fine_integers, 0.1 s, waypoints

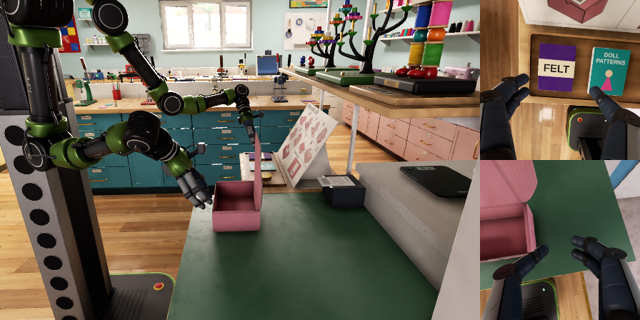R 447 -291 152, 56 -14 -82, -9 -99 11, 34, tips 0 -26 145, 12 25 146, -12 25 146. L 625 380 98, 28 0 -96, -2 -100 -1, 94, tips 0 56 146, 12 -55 147, -12 -55 147. Base. Camera 519 -978 514, 3 94 -35, 100 -3 -1
44710,-29142,15208,28745,-752,8834,3375,0,-2622,14543,1151,2453,14627,-1151,2473,14640,62454,38031,9797,-31042,371,-4359,9365,0,5551,14566,1152,-5501,14667,-1151,-5548,14699,0,0,0

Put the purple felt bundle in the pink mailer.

44620,-29209,15229,28786,-754,8786,3401,0,-2630,14539,1151,2536,14618,-1152,2525,14616,62750,39132,8924,-30984,327,-4151,9856,0,5869,14508,1152,-5694,14610,-1151,-5748,14622,-39,-67,-2
